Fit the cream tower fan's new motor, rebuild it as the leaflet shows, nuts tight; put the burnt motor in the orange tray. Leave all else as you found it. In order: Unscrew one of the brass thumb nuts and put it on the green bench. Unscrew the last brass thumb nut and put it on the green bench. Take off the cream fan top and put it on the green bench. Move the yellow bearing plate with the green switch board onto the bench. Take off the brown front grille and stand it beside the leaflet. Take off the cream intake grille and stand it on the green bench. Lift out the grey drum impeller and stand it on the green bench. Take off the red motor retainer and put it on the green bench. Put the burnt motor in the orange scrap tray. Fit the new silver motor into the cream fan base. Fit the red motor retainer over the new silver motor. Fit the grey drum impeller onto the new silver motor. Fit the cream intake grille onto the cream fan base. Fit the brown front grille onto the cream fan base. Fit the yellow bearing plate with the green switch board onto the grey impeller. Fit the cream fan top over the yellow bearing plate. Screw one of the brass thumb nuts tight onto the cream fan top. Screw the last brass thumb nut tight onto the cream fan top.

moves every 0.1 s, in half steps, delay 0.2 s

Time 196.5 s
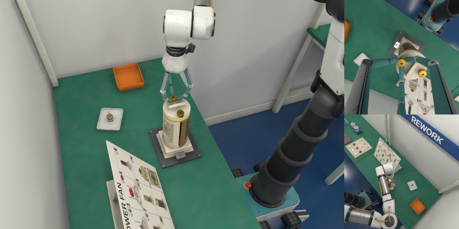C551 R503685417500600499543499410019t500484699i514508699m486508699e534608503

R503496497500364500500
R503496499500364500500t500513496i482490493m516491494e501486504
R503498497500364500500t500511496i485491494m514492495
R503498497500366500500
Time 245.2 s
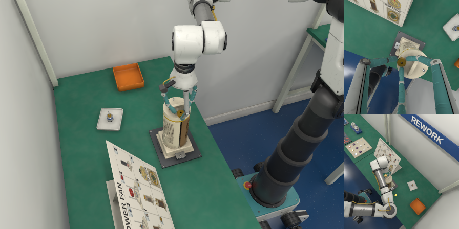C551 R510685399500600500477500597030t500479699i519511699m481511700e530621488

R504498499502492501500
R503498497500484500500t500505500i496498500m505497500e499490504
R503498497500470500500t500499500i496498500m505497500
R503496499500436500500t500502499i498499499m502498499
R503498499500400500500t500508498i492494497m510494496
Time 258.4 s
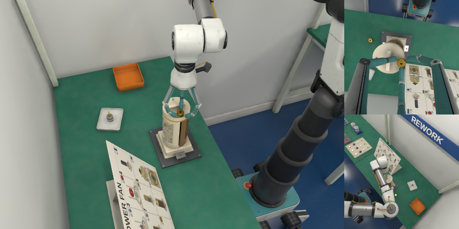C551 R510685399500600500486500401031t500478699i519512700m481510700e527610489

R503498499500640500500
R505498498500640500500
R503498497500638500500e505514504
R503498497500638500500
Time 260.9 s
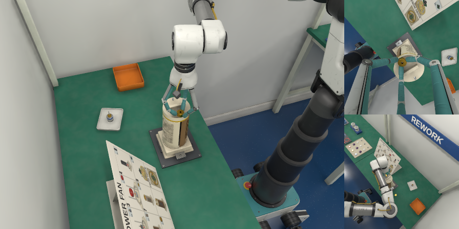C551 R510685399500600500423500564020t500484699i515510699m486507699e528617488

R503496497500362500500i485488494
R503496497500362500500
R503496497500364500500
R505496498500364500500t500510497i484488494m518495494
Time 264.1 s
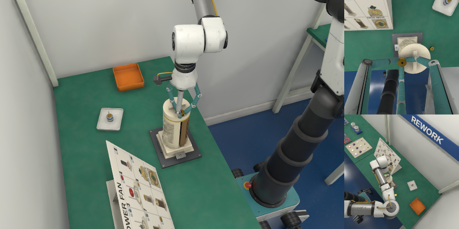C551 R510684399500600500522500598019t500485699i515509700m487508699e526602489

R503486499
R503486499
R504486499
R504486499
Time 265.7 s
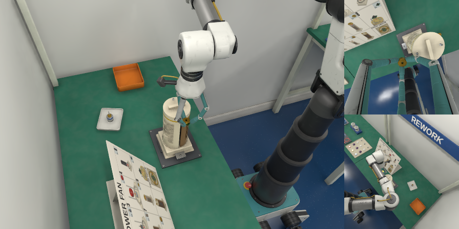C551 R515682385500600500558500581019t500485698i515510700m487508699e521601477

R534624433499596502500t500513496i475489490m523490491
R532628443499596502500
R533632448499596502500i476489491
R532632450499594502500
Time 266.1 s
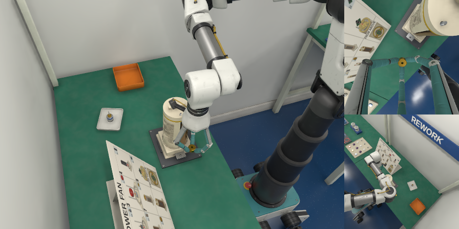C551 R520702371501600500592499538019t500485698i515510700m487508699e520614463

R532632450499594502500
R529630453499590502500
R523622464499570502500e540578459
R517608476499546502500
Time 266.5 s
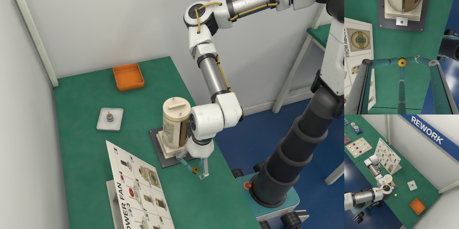C551 R525725363501600501599500484019t500485698i515510700m487508699e525631453

R510580489499524502500
R506554496
R503526497
Rt500507499i482493494m517493494
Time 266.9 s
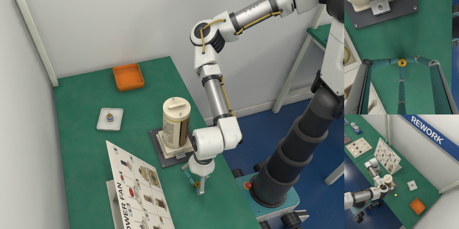C551 R527742359501600501591500458019t500485698i515510700m487508699e532643447

hold
Rt500507498i480492493
hold
hold
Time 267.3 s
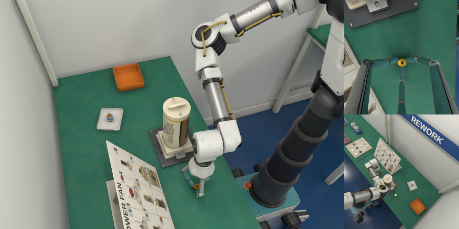C551 R527745359500600500591500458019t500485699i515510700m487508699e533645446

Rt500504499i490496497m509497497
Rt500500501i500500501m501500500
Rt500499500i501500500m499500500
Rt500498500i501501500m499501500
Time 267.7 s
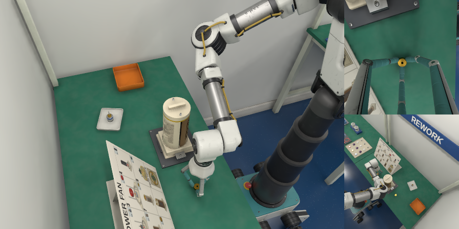C551 R527744359500600500591500458021t500484699i516510700m486509700e533645446

Rt500498499i501501499m499501499
Rt500497500i502501500m498501500
Rt500496500i503501499m496502500
hold
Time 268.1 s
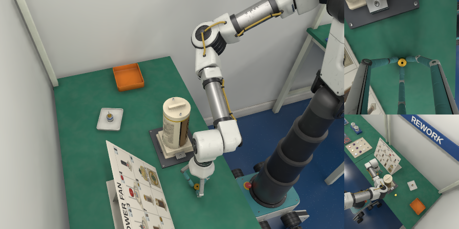C551 R527744359500600500591500458025t500482699i517511700m485509699e533645446

Rt500498500
hold
R503490499i500499500
R503472499
R499444504500502500500
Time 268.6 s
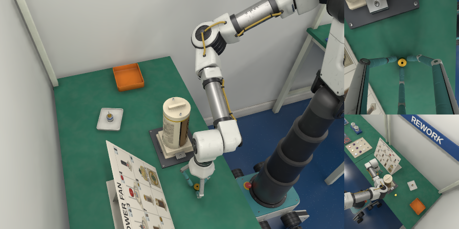C551 R527744359500600500591500458032t500478699i520512699m481511700e533645446

R495416515500504500500
R490394528500506500500
R484382539500508500500
R482378547500510500500
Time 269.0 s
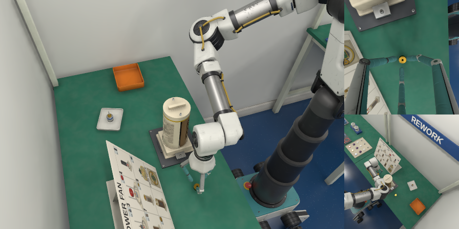C551 R527735360500600500590500457032t500478699i520511699m481511700e531642449

R480376550501510498500
R480376552501510498500e477434560
R479376554503510499500
R479376554503512499500
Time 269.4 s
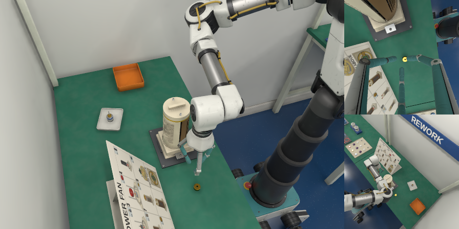C551 R523712369500600499587500451032t500478699i520511699m481511700e526630461

R479376554503512499500
R478378556500512500500
R476382562500510500500
R473396571501510498500
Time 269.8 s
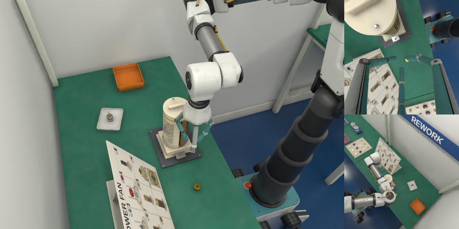C551 R519694378500600500584500446032t500478699i520511699m481511700e524622468

R467416584503510499500
R462444593503512499500
R458472602502512501500
R463494595500510500500e534482584
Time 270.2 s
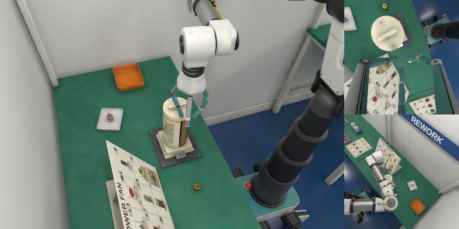C551 R514678390500600500581500441032t500478699i520511699m481511700e524613480

R471504577e530488566
R480506550502504501500e521492543
hold
hold
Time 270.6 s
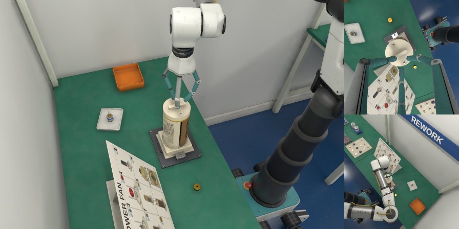C551 R507676406500600499577500437032t500478699i520511699m481511700e529609494

hold
R503498497500500500500
hold
Rt500497500i502502500m497501500
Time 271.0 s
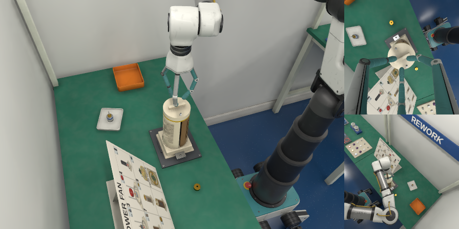C551 R506677408500600500577500436032t500478699i520511699m481511700e530609496

R504500499t500491500i507504500m492504500
R504502499t500486500i512507500m488507500
R503506499t500484500i514508500m486508500
R503508499t500484500i515509500m485508500
R503512499t500484500i515509500m485508500
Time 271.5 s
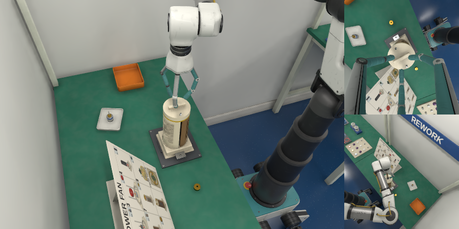C551 R506677408500600500577500436055t500465699i529517700m471517700e530609496

R503514499t500484500i515509500m485509500
R504516499t500485500i513508500m486508500
R504518499
R503520499500502500500i504502500
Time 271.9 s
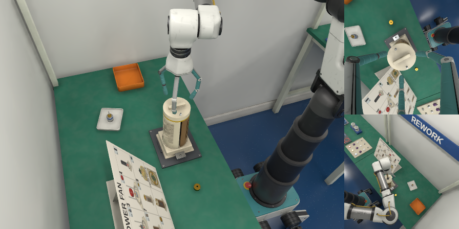C551 R506680408500600500577500436100t500443699i549528700m451528700e531610496

R503522499
R503520497
R505520498
R503516497
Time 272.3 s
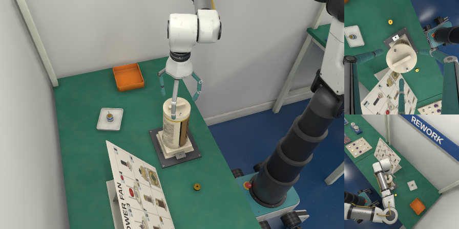C551 R506683408500600500576500436113t500437699i554531700m445531700e531611496

R503514499
R503512499
R503512499
R503512499
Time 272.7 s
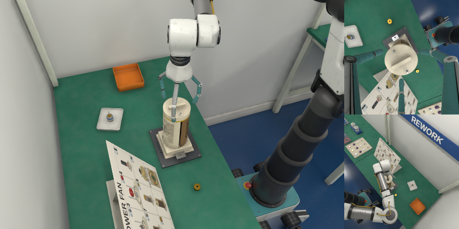C551 R506686408500600500576500435113t500437699i554531700m445531700e531613496

R503510499
R503508499
R503504499
hold
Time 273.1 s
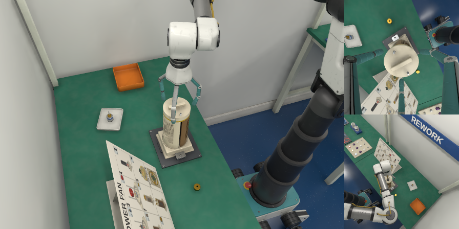C551 R506689408500600500576500435113t500437699i554531700m445531700e531614496

hold
hold
Rt500505500i496498500m504498500
hold
Rt500505500i496498500m504498500
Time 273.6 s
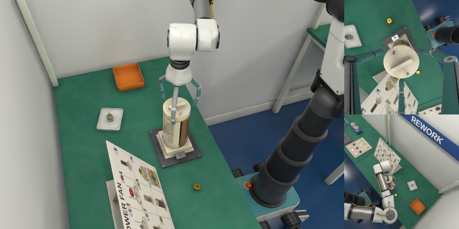C551 R506689408500600500576500435111t500438699i554531700m446531700e532614496

Rt500505500i496498500m504498500
Rt500505500i496498500m504498500
Rt500505500i496497500m504498500
Rt500505500i496497500m504498500
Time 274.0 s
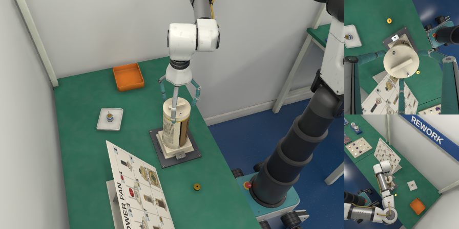C551 R506689408500600500576500435098t500445699i548528700m451528700e532614496

Rt500501500i496497500m504498500
Rt500503500
Rt500509499i489494499m510494499
Rt500515499i482490498m517490498
Rt500515499i481489498m519489498
R503492499
R503482499
R503470499
R503460497
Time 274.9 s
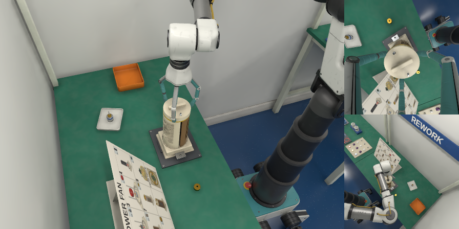C551 R506689408500600500576500435092t500449699i546527700m454527700e531614496

R505458498
R503460499
R503470499
hold
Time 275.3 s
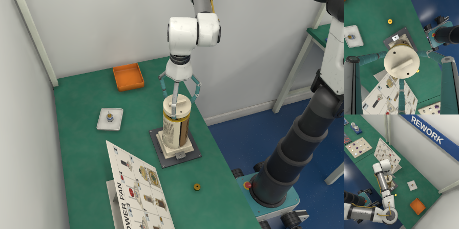C551 R506684408500600500576500435092t500449699i546527700m454527700e531612496

hold
hold
R503496497
hold
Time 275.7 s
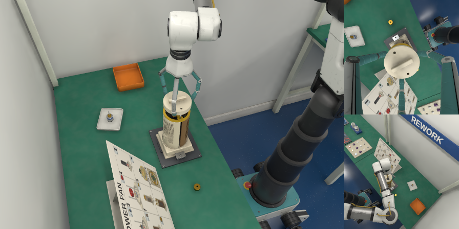C551 R506681408500600500576500435092t500449699i546527699m454527700e531611496

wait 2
R494488511
R481480525
R459474551
R441478573
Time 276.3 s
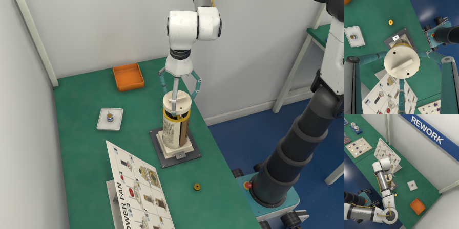C551 R506680408500600500576500435092t500449699i546527699m454527700e531611496

R430484586e528476552
R430494586e527480545
R441514573
R453536556
